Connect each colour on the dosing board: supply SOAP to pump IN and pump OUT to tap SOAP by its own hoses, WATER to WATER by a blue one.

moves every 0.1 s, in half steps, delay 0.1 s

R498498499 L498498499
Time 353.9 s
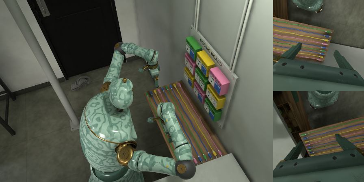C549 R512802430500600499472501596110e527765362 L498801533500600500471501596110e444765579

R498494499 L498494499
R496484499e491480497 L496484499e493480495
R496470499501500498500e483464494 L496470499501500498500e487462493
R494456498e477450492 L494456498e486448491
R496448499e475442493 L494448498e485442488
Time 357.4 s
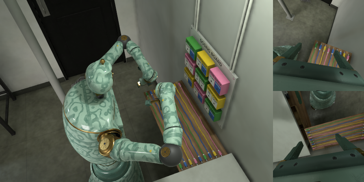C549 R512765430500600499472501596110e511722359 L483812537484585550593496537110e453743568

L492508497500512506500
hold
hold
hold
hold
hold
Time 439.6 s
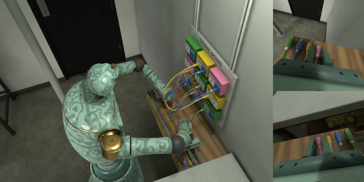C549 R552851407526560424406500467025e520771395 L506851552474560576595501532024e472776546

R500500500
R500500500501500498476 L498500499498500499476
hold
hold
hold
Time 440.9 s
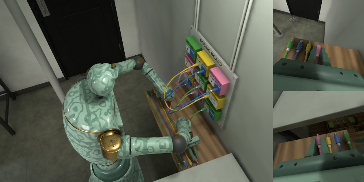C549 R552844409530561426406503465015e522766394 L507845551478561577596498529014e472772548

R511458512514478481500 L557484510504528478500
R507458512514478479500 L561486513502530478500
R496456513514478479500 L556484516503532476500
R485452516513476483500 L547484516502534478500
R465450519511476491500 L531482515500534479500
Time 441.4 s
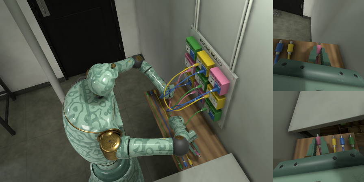C549 R553831413556562445419526447015e523753383 L523840554512559580598478502014e468771553

R448450522510476495500 L517478513497536480500
R430444527506476500500e497458495 L501474511496536484500
R421438529502476507500e496450505 L490470505495534488500
R421434529500478513500 L480462498496532493500
R425428530497480516500 L476454491495530496500
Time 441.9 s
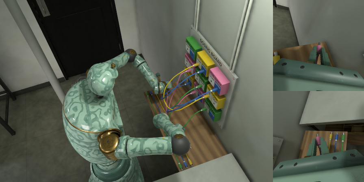C549 R539818419567565463432532434015e522744381 L525834557542557571590465475014e459766563

R429420529495482517500 L474446482496526499500
R436412527494482519500 L471442477498526499500
R447408524494482519500e474428495 L476436476498524501500
R453404524495480517500e473436484 L481430474499524504500e461458520
R460398522496478513500e470440475 L485426473499524504500e460456515
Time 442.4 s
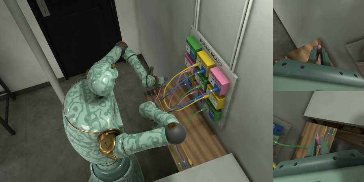C549 R520793427561574473443518420015e516720383 L518818552560559554580463452014e443755575

R467392520499476512500 L487424473499524504500e460460515
R477392521499474510500 L493422475501524504500e466464511
R491394522500472506500 L500420477501526504500e467466507
R507394527503470503500 L507420477501526504500e466464509
R520392533504468499500 L511418478501526504500
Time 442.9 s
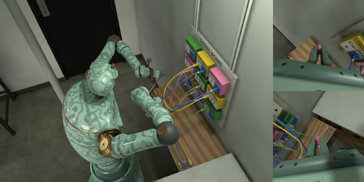C549 R514768432559579485460514410015e509710375 L516799545568561541569466436014e434747577

R537400538506468495500 L515420477503526505500
R554410543507468492500 L521424477503526503500
R571424550507468490500 L530432475504524501500
R582438553506468487500 L536438475504524501500
R593456554507468483500e546582528 L541450472504522499500
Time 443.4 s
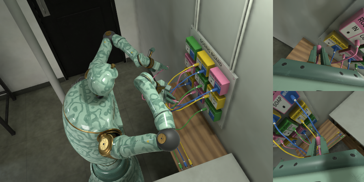C549 R525743443564577507488519402015e511713371 L521778539573563525553470421014e431739577

R600472556509470482500e550602535 L546460472505522497500
R605490553510470480500e545618540 L551470469506520495500
R603502549510472480500e534620541 L552480471504518495500
R592510541509478482500e522608538 L551488475504516495500
R578514533506484485500e512584531 L546496484504512495500
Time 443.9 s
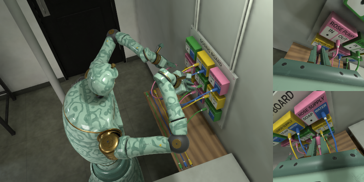C549 R553737459569565532521525405014e522744382 L535768531579561513535473410014e440735573

R554510522505490491500 L533498493
R530506513 L517498499501502498500
R511502505501498498500 L506498500
hold
hold
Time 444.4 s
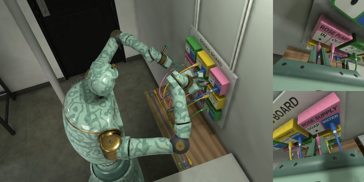C549 R563738463571560538528525408014e523750385 L542768529580559510531474408014e443735572

L498500499
hold
hold
hold
hold
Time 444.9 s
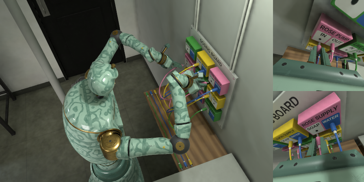C549 R563739463571560538528525408014e523751385 L542768529580559510531474408014e443735572

hold
hold
R502498501499498502500 L501496502499502502500
R506496502499496504500 L505496504
R512496503 L511496505
R515498504 L515498504
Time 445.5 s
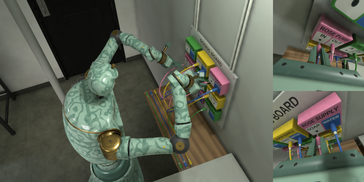C549 R564738463569561539529525408014e523750385 L543767530580560509530474408014e443735572

R519500506 L519498506
R519500506 L519498506
R512498503 L512498503
hold
hold
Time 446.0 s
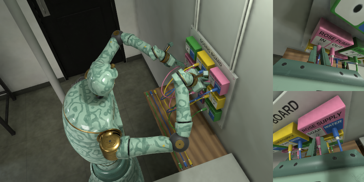C549 R568738465568562539530525408014e523751387 L546767531580560509530474408014e446735571

hold
R512500503 L512500503
R521500506 L521500508
R527502508 L526502510e510496493
R527502508 L529502508
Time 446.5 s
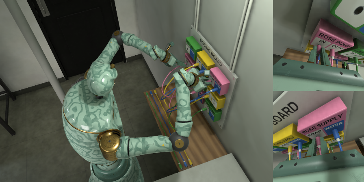C549 R569738465568562539530525408014e523750388 L548767531579560509530474408014e446735571

R529502508 L529504508
R525502507 L523502507
R510500503 L508500502
R496500499 L498500501
R497500497 L496498501
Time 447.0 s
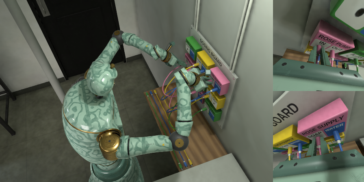C549 R570738465569561539530525408015e523750388 L549767532580560509530474408014e447734570

R497498497
hold
hold
R497498497500500500510 L496498499500500500510
hold
hold
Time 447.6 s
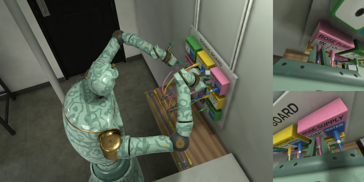C549 R570738465569561539530525408025e523751388 L549767532580560509530474408025e446734571

hold
R496496499 L496496501
R487490494 L486490498
R474478482500504500500 L471480498501496498500
R459466467500508500500 L455468497502492499500
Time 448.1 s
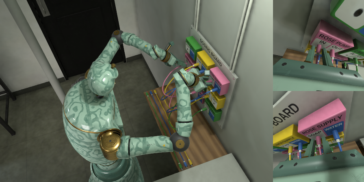C549 R569737465569561539530526408025e523750387 L547766532580560509530474408024e445734571

R450460450500514500500 L441464502504484501500
R447464431499522502500 L435472508503476503500
R450480415498528501500 L432490518503470503500
R455500406498532501500 L433510530505466504500
R463526406497532503500 L435532537507464506500
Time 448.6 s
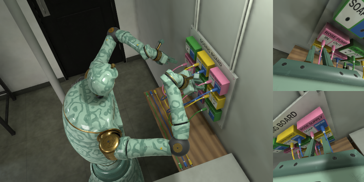C549 R555729447575560526512525404025e520736371 L530760534576560526548477415024e438728573

R469548408495532503500e476480426 L440554543507462506500e493494502
R475568416494532505500e477492437 L445568545505464506500e501500498
R478582427494532505500 L450574544505464506500e508510500
R479588438495532503500 L454578543505466506500e515516500
R479594444495532503500 L458580544507466506500
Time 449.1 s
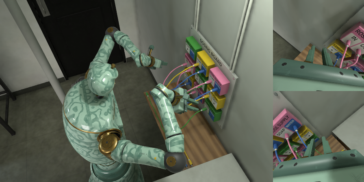C549 R548745425579562502484523404025e514734355 L515776546561561552573483434024e438730573

R479598450496530505500 L461580543505468506500
R481600457496530505500 L464578539505468506500
R480600461495530503500e501494504 L465578540505468506500e526534495
R481600463495528503500e505494512 L467578541503470505500e521548500
R480602467497528503500e510504517 L470580539503470505500e521556500
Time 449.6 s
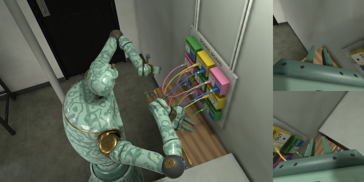C549 R544769414576562480461520410025e513734353 L507796556542560568589488455024e442736573

R482602470497530503500e516504532 L472580538503470505500e519556499
R484604470495530503500e520506539 L476580533503472503500
R486604471494530505500e521516542 L477580529501472502500
R487602473497528503500e521534542 L481578524501472504500e527546487
R488602478497528503500e521548542 L485578516501472504500e525558486
